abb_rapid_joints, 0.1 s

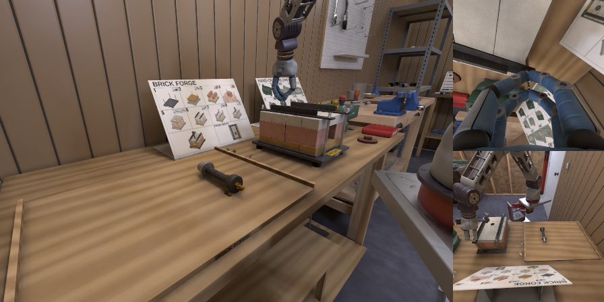R joints 62 41 82 -14 41 -46, 561 -650 1016, 0 -32 -95, 99 -11 3, 0, tips 18 -7 146, 18 6 146, -18 5 145, -18 -5 144. Torso joints 457. Base. Camera 501 288 1096, 30 -89 -34, -95 -32 -1
MoveAbsJ [62.0,41.3,82.3,-13.8,40.7,-45.9], vmax, fine, tool0;
g_MoveTo 0.0;
Set_thumb [18.0,-6.7,145.8];
Set_index [18.4,6.4,146.4];
Set_middle [-18.4,4.5,144.5];
Set_ring [-18.4,-4.7,144.4];
Set_torso [457.0];
Set_base [0.0,0.0,0.0];

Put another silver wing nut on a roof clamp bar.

MoveAbsJ [62.4,41.2,83.1,-11.9,39.0,-51.9], vmax, fine, tool0;
Set_thumb [18.1,18.5,130.6];
Set_index [18.4,-31.1,119.6];
Set_middle [-18.4,-27.6,122.3];
Set_ring [-18.4,27.4,121.6];
